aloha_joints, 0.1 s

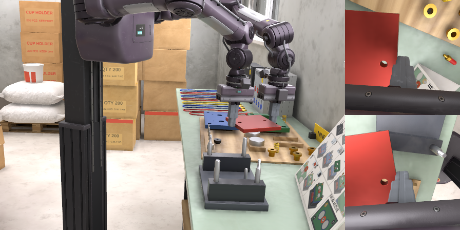R joints 97 12 -112 89 -71 9 44, 468 -23 168, -4 -2 -100, -84 -54 4, 0. L joints 94 6 -114 56 -72 18 86, 589 61 170, -3 -1 -100, 84 55 -3, 0. Torso joints 841. Base. Camera 670 -1174 491, -32 91 -26, 94 34 3
[1.639, 0.097, -1.995, 0.980, -1.262, 0.308, 1.493, 0.00, 1.693, 0.210, -1.954, 1.549, -1.238, 0.153, 0.770, 0.00, 0.841, 0.000, 0.000, 0.000]

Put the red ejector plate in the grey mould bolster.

[1.634, 0.095, -1.981, 0.992, -1.268, 0.339, 1.488, 0.00, 1.698, 0.214, -1.944, 1.546, -1.214, 0.131, 0.774, 0.00, 0.841, 0.001, -0.004, -0.024]
